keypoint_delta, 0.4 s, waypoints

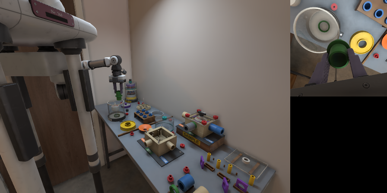R -200 256 924, 0 100 0, 96 0 -29, 36. Base. Camera 491, -1 31 95, 100 2 0

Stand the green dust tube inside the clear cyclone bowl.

R459535553504499499495499501
